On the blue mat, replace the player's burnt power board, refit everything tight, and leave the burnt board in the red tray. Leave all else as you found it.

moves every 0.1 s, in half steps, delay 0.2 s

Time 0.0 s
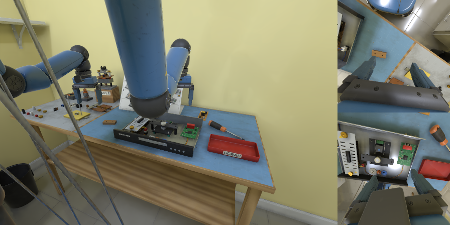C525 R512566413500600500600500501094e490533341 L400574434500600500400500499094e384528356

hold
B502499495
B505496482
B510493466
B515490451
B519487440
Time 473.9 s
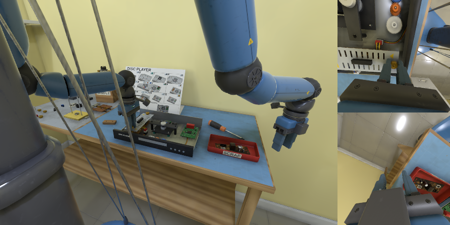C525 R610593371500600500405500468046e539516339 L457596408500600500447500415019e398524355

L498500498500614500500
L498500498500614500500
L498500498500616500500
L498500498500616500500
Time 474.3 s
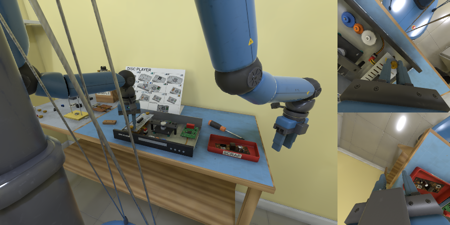C525 R610593371500600500405500468046e539516339 L457596409500600500400500496019e398524355

L498500498500614500500
L498500498500614500500
L498498498500614500500
L498498498500616500500
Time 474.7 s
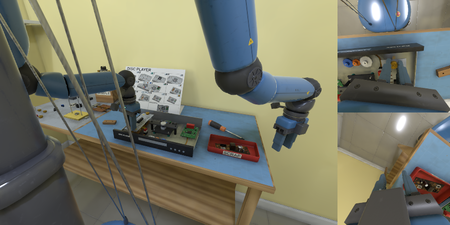C525 R610593371500600500405500468046e539516339 L457596408500600500433500574019e398524355

L498498498500616500500
L498498498500614500500
L498498500500614500500
L498498500502614500500
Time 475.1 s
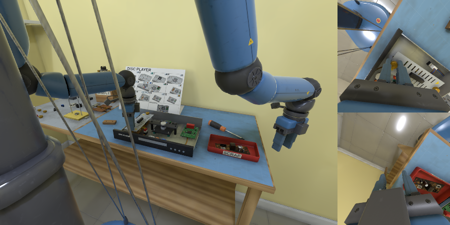C525 R610593371500600500405500468046e539516339 L457596408500600500503500600019e398524355

L498498500502614500500
L498498500500614500500
L498498500500614500500
L498498500500616500500
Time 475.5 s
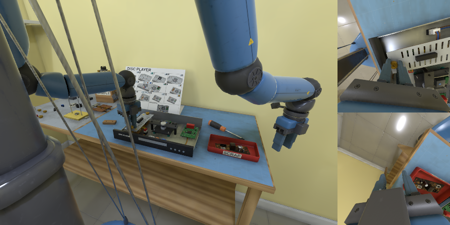C525 R610593371500600500405500468046e539516339 L457596408500600500578500563019e398524355

L498498500500616500500
L498498500500614500500
L498498500500606500500
L498498500500568500500
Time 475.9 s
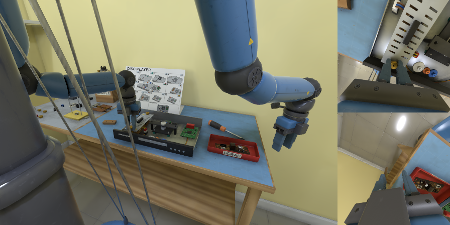C525 R610593371500600500405500468046e539516339 L457596408500600500596500471019e398524355

hold
hold
hold
L500498500500492500510
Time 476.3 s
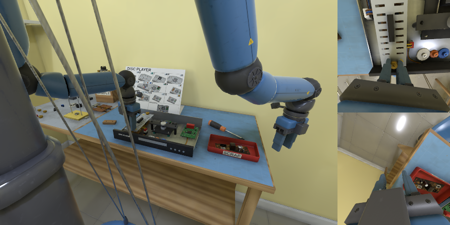C525 R610593371500600500405500468046e539516339 L457596408500600500583500444019e398524355

L500498500500478500507
L500498500500440500500
L500498500500404500500
L500500500500388500500
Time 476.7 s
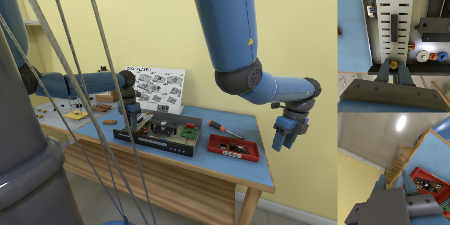C525 R610593371500600500405500468046e539516339 L457596408500600500590500456027e398524355

L500500500500384500500
L500500500500382500500
L500500500500382500500
L498500500500384500500
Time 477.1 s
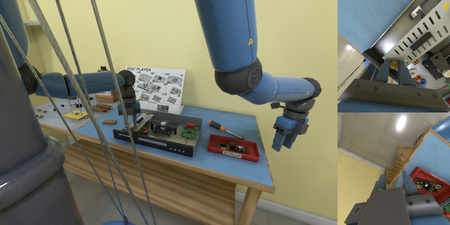C525 R610593371500600500405500468046e539516339 L457596408500600500588500548026e398524355

L498500500500384500500
L500500500500382500500
L500500498500382500500
L500498500500384500500
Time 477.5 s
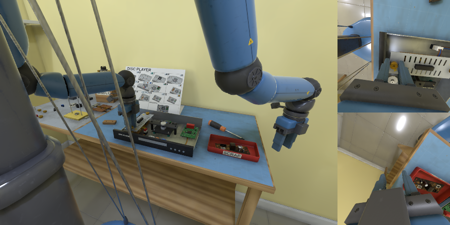C525 R610593371500600500405500468046e539516339 L457596408500600500529500596026e398524355

L500498500500384500500
L500500500500384500500
L500500500500384500500
L500500500500384500500
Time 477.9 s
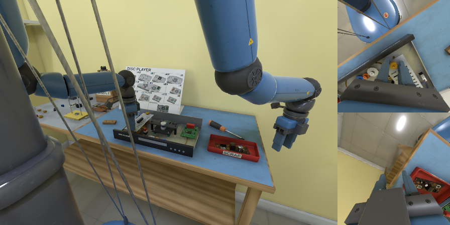C525 R610593371500600500405500468046e539516339 L457596408500600500445500583026e398524355

L500500500500382500500
L500500500500382500500
L500498500500384498500
L500498500500384498500
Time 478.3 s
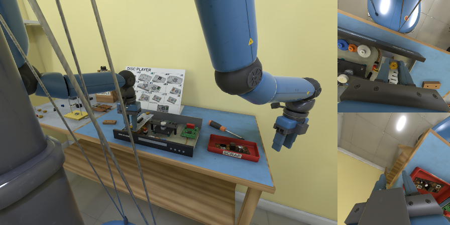C525 R610593371500600500405500468046e539516339 L457596408500600500400500499026e398524355

L498500500500384500500
L498500500500384500500
L500500500500382500500
L500500500500382500500
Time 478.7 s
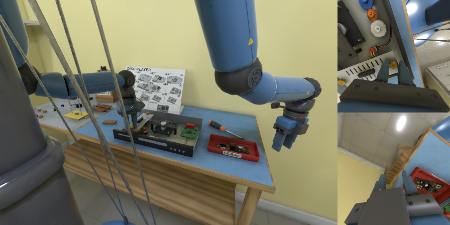C525 R610593371500600500405500468046e539516339 L456596408500600500429500430026e398524355

L500500500500384500500
L500500500500384500500
L500498500500392498500
L500498498500432498500
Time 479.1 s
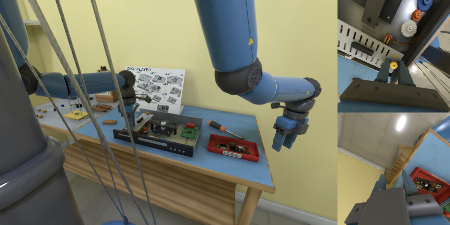C525 R610593371500600500405500468046e539516339 L457596408500600500509500400026e398524355

L500500498500476500500
hold
hold
L500500500500506500489
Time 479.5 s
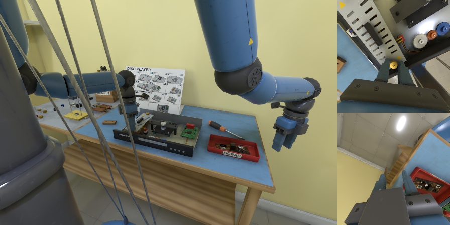C525 R610593371500600500405500468046e539516339 L457596408500600500549500413026e398524355

L500500500500512500500
L500498500500522500500
L500498500500536500500
L500500500500566500500
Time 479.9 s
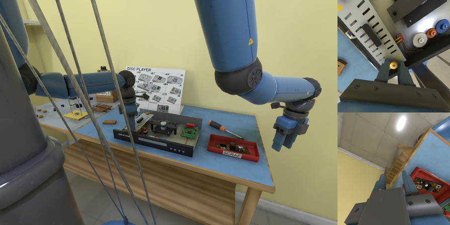C525 R610593371500600500405500468046e539516339 L457596408500600500543500410026e398524355

L500500500500596500500
L500500500500612500500
L500500500500614500495
L500500500500614500500
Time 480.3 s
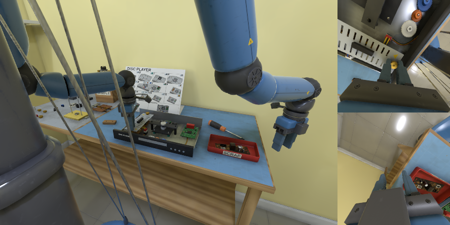C525 R610593371500600500405500468046e539516339 L457596408500600500476500403019e398524355

L500500498500616500500
L500500498500614500500
L498500498500614500500
L498500498500616500500
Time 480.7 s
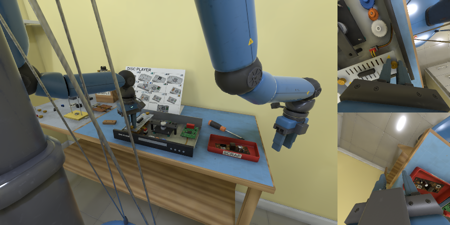C525 R610593371500600500405500468046e539516339 L457596408500600500416500446019e398524355

L498500498500616500500
L498500498500614500500
L498500498500614500500
L498500498500614500500
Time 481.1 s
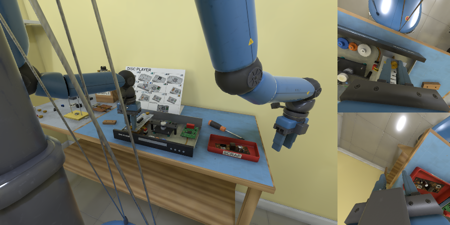C525 R610593371500600500405500468046e539516339 L457596408500600500404500529019e398524355

L498500498500614502500
L498498500500614502500
L496498499500616500500
L496498499500616500500
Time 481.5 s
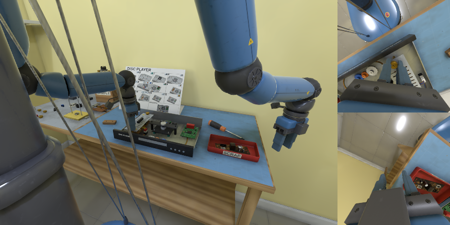C525 R610593371500600500405500468046e539516339 L457596408500600500460500592019e398524355

L496498499500614500500
L498498500500614500500
L498498500502614500500
L498498500502614500500
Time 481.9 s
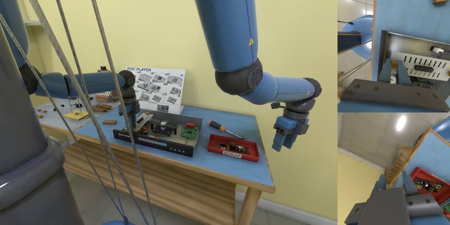C525 R610593371500600500405500468046e539516339 L457596408500600499554500584019e398524355

L498498500500616500500
L498498500500616500500
L498498502502614500500
L498498502502614500500
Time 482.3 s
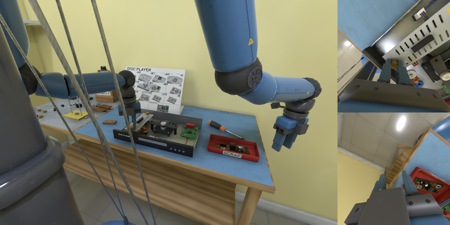C525 R610593371500600500405500468046e539516339 L457596408500600500597500524019e398524355

L498498502500606500500
L498498500500566500500
L500498500500524500500
hold
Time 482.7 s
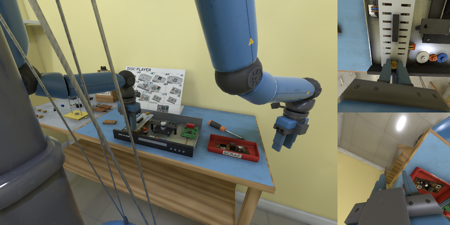C525 R610593371500600500405500468046e539516339 L457596408500600500585500448019e398524355

hold
L500498500500492500510
L498498500500478500507
L498498500500440500500
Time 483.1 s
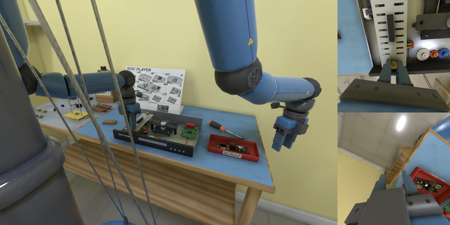C525 R610593371500600500405500468046e539516339 L457596408500600500583500445019e398524355

L498498500500402500500
L498498500500386500500
L500500500500384500500
L500500500500384500500
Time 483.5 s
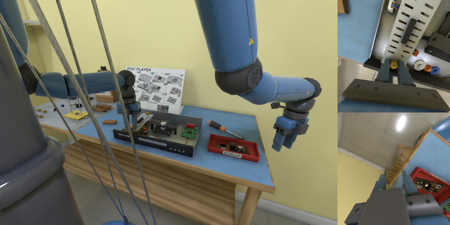C525 R610593371500600500405500468046e539516339 L457596408500600500600500495026e398524355

L500500500500384500500
L500500500500384500500
L500500500500384500500
L500500500500382500500
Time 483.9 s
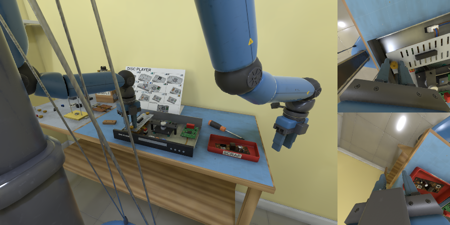C525 R610593371500600500405500468046e539516339 L457596408500600500568500574026e398524355

L500500500498382500500
L500500500498384500500
L500498500500384500500
L500498500500384500500
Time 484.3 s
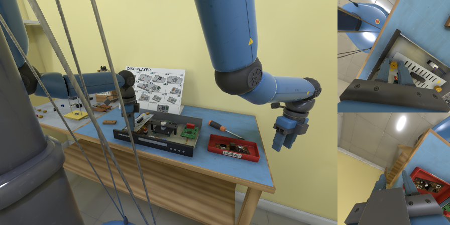C525 R610593371500600500405500468046e539516339 L457596408500600500486500599026e398524355

L500500500500384500500
L498500500500384500500
L500500500500384500500
L500500500500382500500
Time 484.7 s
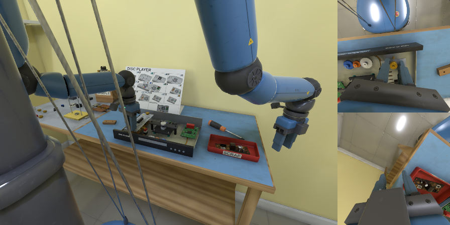C525 R610593371500600500405500468046e539516339 L457596408500600500415500552026e398524355

L500500500500382500500
L500498500500384500500
L500498500500384500500
L500500500500384500500
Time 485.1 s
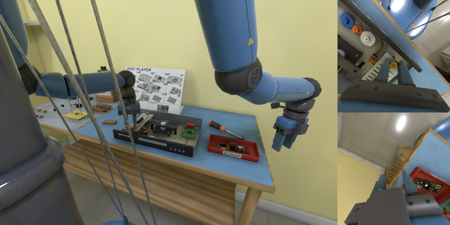C525 R610593371500600500405500468046e539516339 L457596408500600500406500467026e398524355

L500500500500384498500
L500500500500382498500
L500500498500382500500
L500500498500384500500
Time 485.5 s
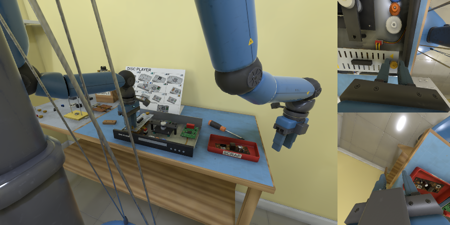C525 R610593371500600500405500468046e539516339 L457596408500600500465500406026e398524355

L500498500500392500500
L498498500500432500500
L500500500500476500500
hold
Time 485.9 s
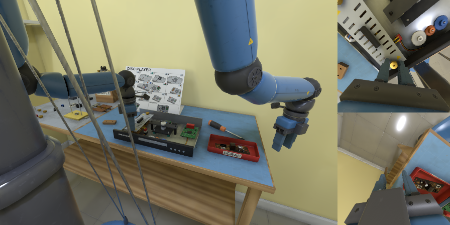C525 R610593371500600500405500468046e539516339 L457596408500600500544500410026e398524355

hold
L500498500500506500474
L500498500500514500500
L500500500500522500500
